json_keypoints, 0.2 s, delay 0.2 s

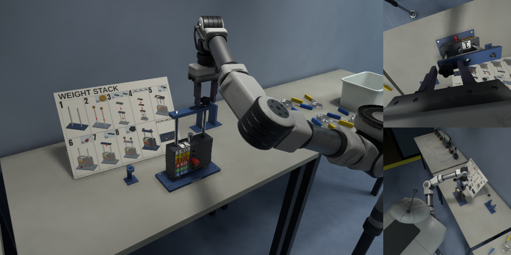R 727 -6 280, 0 0 -100, 50 86 0, 50. Base. Camera 396 773 652, 38 -79 -49, -89 -45 4
{"arm": {"points": [726.9, -5.9, 400.1, 709.3, -36.1, 280.1, 744.5, 24.2, 280.1]}, "base": [0.0, 0.0, 0.000]}

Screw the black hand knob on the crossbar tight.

{"arm": {"points": [726.2, -6.6, 402.1, 714.2, -39.3, 282.1, 738.1, 26.2, 282.1]}}
